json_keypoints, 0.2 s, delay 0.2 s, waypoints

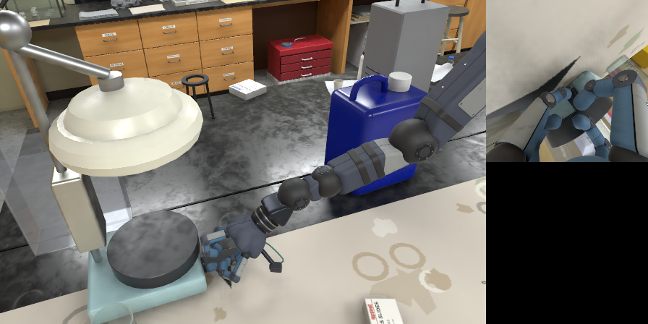R 641 -76 932, 79 -2 -61, 61 -1 79, 8, tips 0 -1 146, 23 0 109, 0 23 108, -23 0 108. Base. Camera 716 469 1591, -24 -79 -57, -95 32 -4
{"arm": {"points": [546.8, -73.4, 1006.0, 632.9, -76.0, 921.3, 649.9, -76.3, 943.1], "thumb": [0.0, -0.5, 146.3], "index": [22.9, 0.0, 108.8], "middle": [0.2, 23.1, 108.1], "ring": [-22.6, -0.2, 107.9]}, "base": [0.0, 0.0, 0.000]}

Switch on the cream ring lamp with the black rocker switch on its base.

{"arm": {"points": [554.9, -73.8, 1007.3, 640.2, -76.3, 922.0, 657.0, -76.4, 942.9], "thumb": [0.0, -0.9, 146.1], "index": [22.9, -0.1, 109.6], "middle": [0.2, 23.4, 108.8], "ring": [-22.7, -0.2, 107.8]}, "base": [0.1, -0.1, 0.000]}
